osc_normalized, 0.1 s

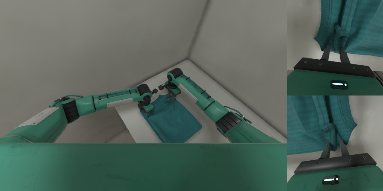R 595 -197 854, -10 -6 -99, 83 55 -12, 32. L 473 -16 855, -9 -6 -99, -83 -55 11, 32. Base. Head 0 57. Camera 126 -1 1608, 54 0 -84, 0 -100 0

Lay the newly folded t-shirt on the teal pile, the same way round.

[0.028, 0.016, 0.001, 0.015, -0.009, 0.001, 0.42, 0.024, 0.021, 0.004, 0.002, -0.021, -0.003, 0.42, 0.000, 0.000, 0.000, 0.000, 0.000]
